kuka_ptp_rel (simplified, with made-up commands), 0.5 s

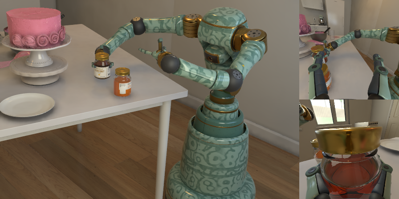R joints 89 65 -99 76 21 45 151, 544 -244 852, 60 80 0, 80 -60 0, 51, tips 0 -31 95, 0 31 95. L joints 79 20 -50 70 -37 78 -159, 455 -44 966, -40 -92 0, -92 40 0, 83, tips 0 50 97, 0 -50 97. Torso joints 210. Camera 1499 995 1438, -64 -64 -42, -72 69 5

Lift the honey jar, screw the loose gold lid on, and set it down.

R: PTP_REL {A1 -6.71, A2 -11.91, A3 4.15, A4 -20.12, A5 5.46, A6 -0.79, A7 -4.25}
R: GRIP(36.2)
L: PTP_REL {A1 -4.52, A2 2.93, A3 -0.02, A4 5.63, A5 -2.99, A6 -7.19, A7 -0.76}
